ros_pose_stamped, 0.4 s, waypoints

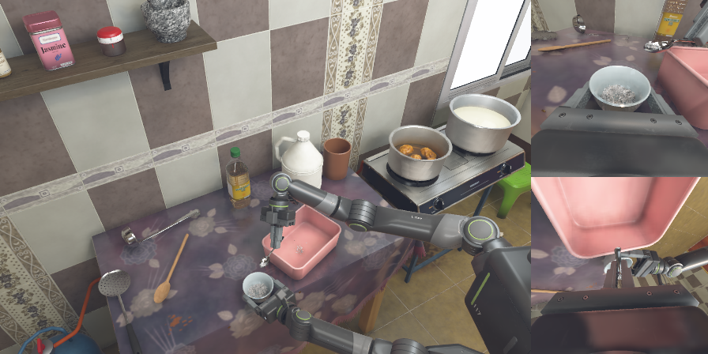R 700 -350 123, 14 58 -80, -77 58 28, 6. L 763 -237 39, 55 -79 -27, -82 -57 0, 95. Camera 755 477 1165, -3 -75 -67, -100 7 -3
right_pose: {position: {x: 0.6998, y: -0.3496, z: 0.1227}, orientation: {x: -0.386, y: 0.868, z: 0.247, w: 0.193}}
right_gripper: {position: 0.0060}
left_pose: {position: {x: 0.7628, y: -0.2373, z: 0.0388}, orientation: {x: 0.707, y: -0.368, z: 0.535, w: 0.279}}
left_gripper: {position: 0.0945}

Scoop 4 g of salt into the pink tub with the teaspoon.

right_pose: {position: {x: 0.6296, y: -0.4179, z: 0.1233}, orientation: {x: -0.385, y: 0.867, z: 0.250, w: 0.192}}
right_gripper: {position: 0.0054}
left_pose: {position: {x: 0.7624, y: -0.2367, z: 0.0384}, orientation: {x: 0.709, y: -0.369, z: 0.534, w: 0.276}}
left_gripper: {position: 0.0867}
